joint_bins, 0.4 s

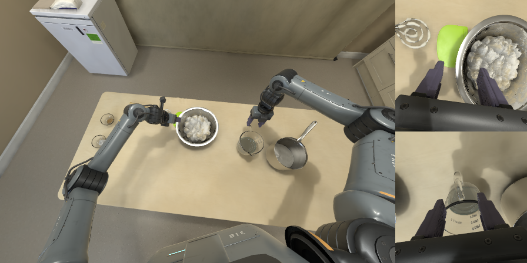R joints 70 59 -86 85 -83 -2 -45, 443 -401 928, -16 6 -99, -34 -94 0, 55. L joints 50 20 -57 74 -61 -34 -93, 593 40 908, 30 -33 -89, -49 -86 15, 58. Torso joints 505. Base. Camera 214 -13 1612, 35 -9 -93, -24 -97 0

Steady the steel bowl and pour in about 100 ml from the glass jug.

131 121 93 120 160 133 127 150 127 111 116 89 157 137 101 157 129 128 128 128
